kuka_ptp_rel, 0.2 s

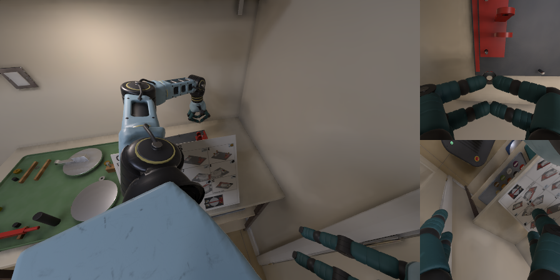R joints 142 46 -105 138 -46 58 144, 263 -25 1157, 1 39 -92, -48 81 34, 112, tips 19 -66 131, 19 66 131, -19 66 131, -19 -66 131. L joints 68 90 -81 66 -84 78 143, 358 661 933, 0 0 -100, -98 22 0, 6, tips 19 10 110, 19 -12 110, -19 -7 108, -19 7 108. Torso joints 736. Base. Head 60 46. Camera 93 72 1437, 35 60 -72, 87 -50 0

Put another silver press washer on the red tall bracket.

L: GRIP(0.0)
